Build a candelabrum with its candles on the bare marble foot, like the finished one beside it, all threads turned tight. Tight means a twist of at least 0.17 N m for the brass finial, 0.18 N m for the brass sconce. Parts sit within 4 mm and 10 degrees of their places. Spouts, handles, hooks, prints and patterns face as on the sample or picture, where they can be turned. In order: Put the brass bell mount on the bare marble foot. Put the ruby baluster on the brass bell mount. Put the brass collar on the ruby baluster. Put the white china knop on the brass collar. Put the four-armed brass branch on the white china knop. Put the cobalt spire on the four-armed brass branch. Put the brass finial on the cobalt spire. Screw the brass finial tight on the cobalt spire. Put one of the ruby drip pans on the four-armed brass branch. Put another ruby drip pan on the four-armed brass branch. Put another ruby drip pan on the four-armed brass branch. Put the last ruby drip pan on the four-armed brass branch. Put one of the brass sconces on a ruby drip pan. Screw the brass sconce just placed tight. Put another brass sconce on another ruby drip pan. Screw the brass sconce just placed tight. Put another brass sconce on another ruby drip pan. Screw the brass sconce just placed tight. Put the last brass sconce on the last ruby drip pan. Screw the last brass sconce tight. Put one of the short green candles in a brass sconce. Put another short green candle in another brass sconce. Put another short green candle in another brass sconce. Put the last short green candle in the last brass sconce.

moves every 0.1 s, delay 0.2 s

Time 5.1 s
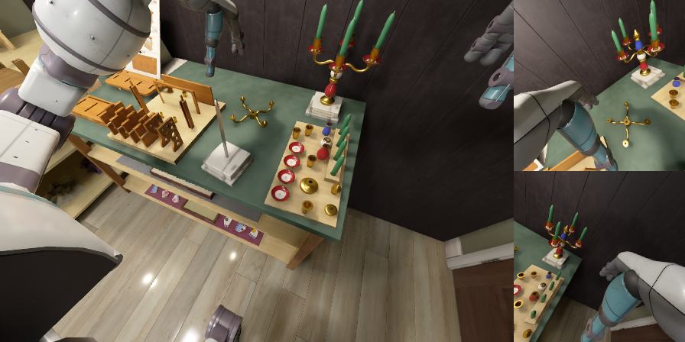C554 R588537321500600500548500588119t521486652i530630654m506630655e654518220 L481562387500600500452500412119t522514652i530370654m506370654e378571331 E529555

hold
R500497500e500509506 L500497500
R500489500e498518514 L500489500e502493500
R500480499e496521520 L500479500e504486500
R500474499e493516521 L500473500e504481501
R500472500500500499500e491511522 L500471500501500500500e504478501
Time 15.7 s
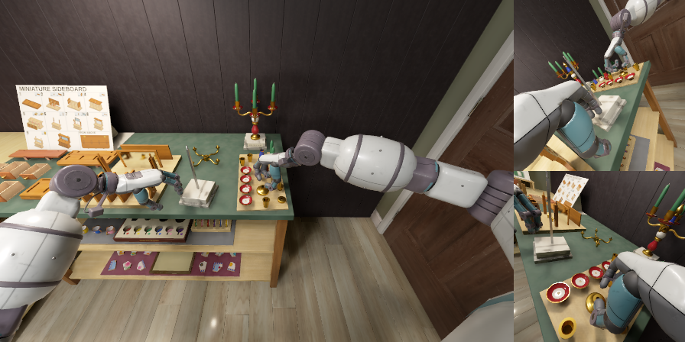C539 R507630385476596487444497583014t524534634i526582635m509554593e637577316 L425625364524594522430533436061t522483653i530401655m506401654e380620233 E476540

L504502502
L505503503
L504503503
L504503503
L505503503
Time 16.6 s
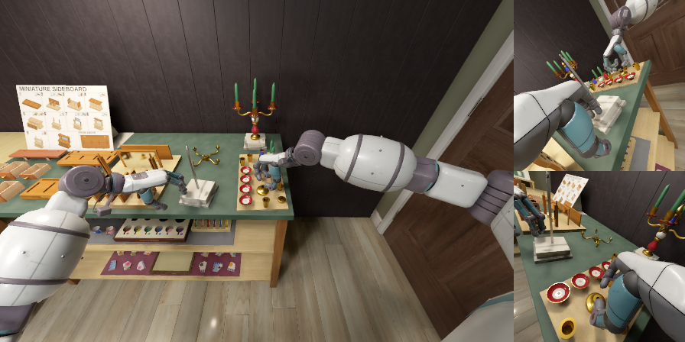C539 R507630385476596487444497583014t524534634i526582635m509554593e637577316 L428627366524594522430533436061t522483653i530401655m506401654e382621234 E476540

L501503501
L499503500
L499504500
L500504500
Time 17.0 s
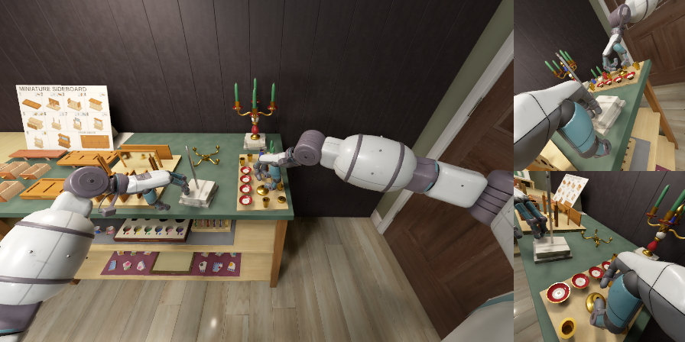C539 R507630385476596487444497583014t524534634i526582635m509554593e637577316 L429629367524594522430533436061t522483653i530401655m506401654e383621235 E476540

L500503500
L500504500
R500501500 L500505500
R500500500 L500500500500500500500
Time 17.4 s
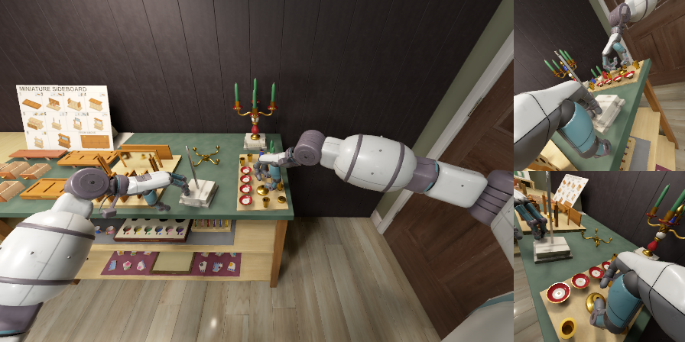C539 R507630385476596487444497583014t524534634i526582635m509554593e637577316 L429630367524594522430533436061t522483653i530401655m506401654e383622234 E476540

hold
hold
hold
hold
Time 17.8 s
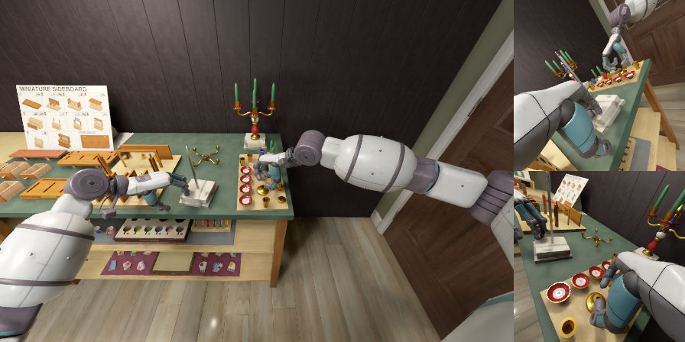C539 R507630385476596487444497583014t524534634i526582635m509554593e637577315 L429630367525594523430534436061t522483653i530401655m506401654e383622234 E476540

hold
L500501500499500501500
hold
L500502500m500501500
L500503500
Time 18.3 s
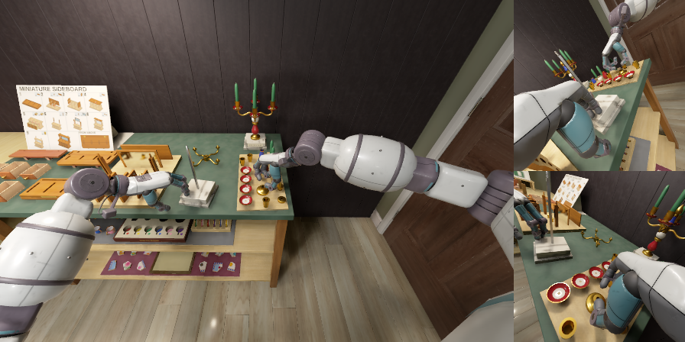C539 R507630385476596487444497583014t524534634i526582635m509554593e637577316 L429630367524595522430533436061t522483653i530401655m506401654e383622234 E476540

hold
L500503500
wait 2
R500501501
R499503501 L500504501m500502501
R499506500
R499507500
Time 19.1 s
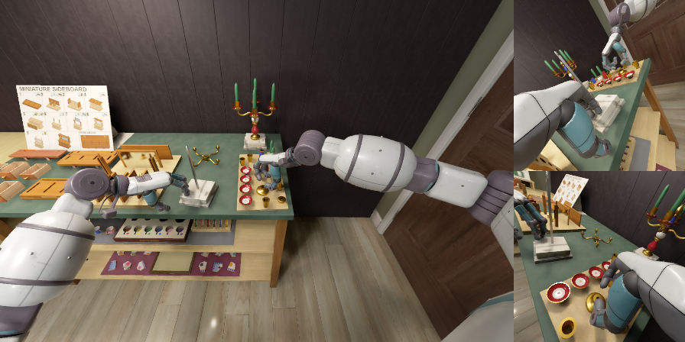C539 R507630386476596487444497583014t524534634i526582635m509554593e637577316 L429630367524594523430533436061t522483653i530401655m506401654e383622234 E476540

R500507500 L500504500m499502501
R499506501
R500507500
R500507500
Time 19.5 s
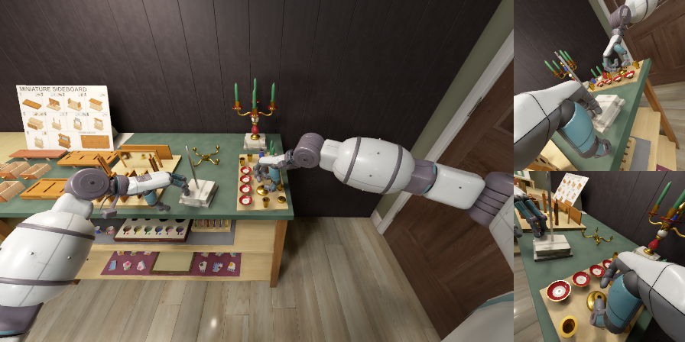C539 R507633385476596487444497583014t524534634i526582635m509554593e636578316 L429630367524594523430533437061t522483653i530401655m506401655e383622234 E476540

R500507501 Lm500501500
R500506501
R500505501
R500504501
